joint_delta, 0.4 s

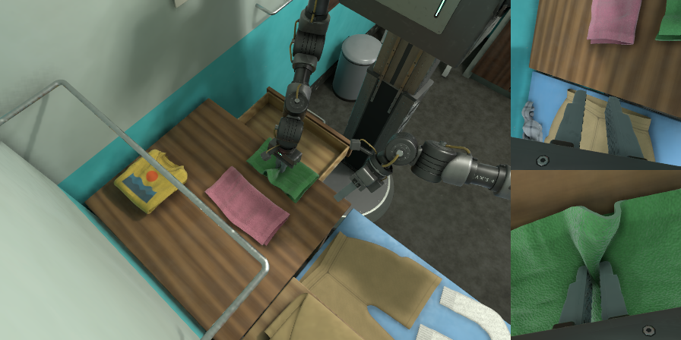R joints 5 1 -32 79 2 -75 29, 419 -97 779, 14 0 -99, 3 -100 0, 10. L joints 29 42 -75 122 -3 -65 -7, 450 150 979, 63 -23 -74, -77 -2 -64, 22. Torso joints 945. Base. Camera 881 259 1882, -32 -33 -89, -70 71 -2

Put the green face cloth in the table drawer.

R496503500528501476499495 L500500500501501500500500 B500500500
